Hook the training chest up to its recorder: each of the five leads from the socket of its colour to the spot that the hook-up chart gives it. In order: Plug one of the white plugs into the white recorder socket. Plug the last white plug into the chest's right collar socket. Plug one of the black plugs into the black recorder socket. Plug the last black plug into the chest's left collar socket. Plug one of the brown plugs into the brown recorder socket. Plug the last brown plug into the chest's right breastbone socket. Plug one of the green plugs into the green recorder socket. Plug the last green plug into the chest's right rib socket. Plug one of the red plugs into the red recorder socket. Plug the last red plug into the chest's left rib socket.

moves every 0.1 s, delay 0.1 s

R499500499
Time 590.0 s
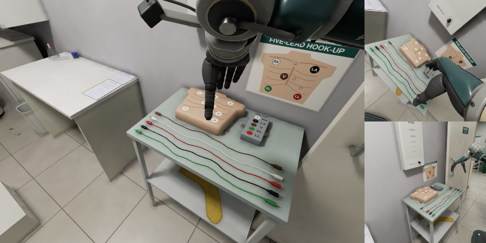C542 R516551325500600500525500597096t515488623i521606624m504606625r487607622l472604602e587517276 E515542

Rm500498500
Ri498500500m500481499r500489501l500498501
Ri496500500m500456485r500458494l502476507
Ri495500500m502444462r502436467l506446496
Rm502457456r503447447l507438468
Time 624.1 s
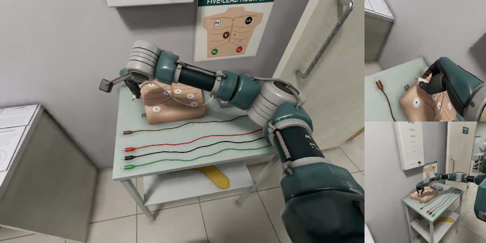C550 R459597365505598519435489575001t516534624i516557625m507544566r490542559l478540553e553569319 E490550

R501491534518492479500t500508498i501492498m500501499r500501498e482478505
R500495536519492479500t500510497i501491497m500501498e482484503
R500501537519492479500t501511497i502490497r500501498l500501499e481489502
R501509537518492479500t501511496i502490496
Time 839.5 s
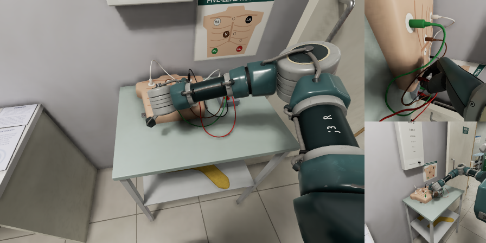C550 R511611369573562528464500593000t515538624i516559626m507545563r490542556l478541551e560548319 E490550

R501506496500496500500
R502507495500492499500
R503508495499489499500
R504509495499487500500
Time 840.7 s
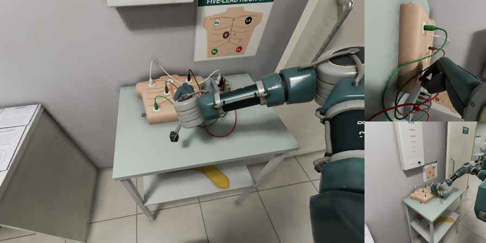C549 R511613369555562557429499570000t511539623i516560626m507545563r490542556l478542551e576546313 E490550

hold
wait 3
R501503499t508528486i507467483l500500501
R499499499t506514494i504480492m500499505r500499502l501499503
R499499499t504498500i501497498m500497507r500498505l501498507
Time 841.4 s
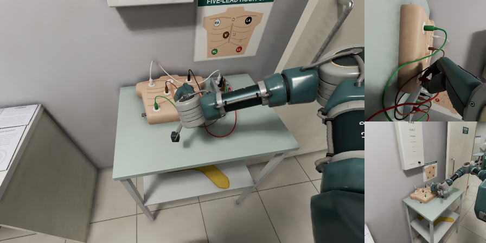C549 R511612369554562557428499569000t511539623i516560626m507545563r490542556l478542551e577546313 E490550

R500500499500500499500t503492501i499504499m500499506r500498509l501498505
Rt502492501i498505500m499500506l500499503
R499500498t502493501i498504500m500500503r500500504l500500502
Rt500497500i499502500m500500503r500500502
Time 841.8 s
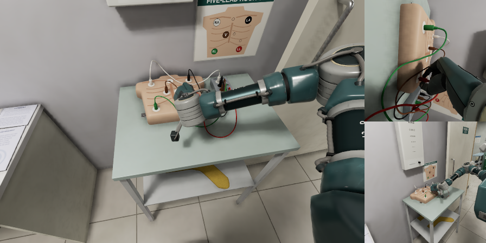C550 R511612369555562556428500569006t515532624i516562625m507543570r490540564l478539557e576546313 E490550

Rt499500500m500500502
Rt499501500i500499500l500500502
Rt500501500
Rl501500501
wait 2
R500496499
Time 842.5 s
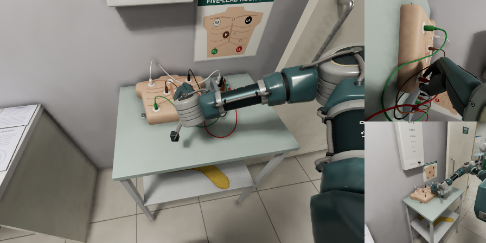C550 R511612368555562556428500569008t515530624i515563625m506543574r490540566l479540559e576546313 E490550

R500492500
R500490500
R499490500
R499490500e500492499
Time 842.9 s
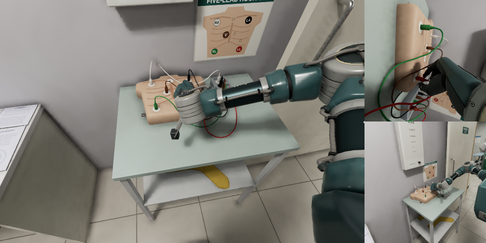C550 R511609369555562556428500570008t515530624i515563625m506543574r490540566l479540559e577545312 E490550

R499491499
hold
R499498499
hold
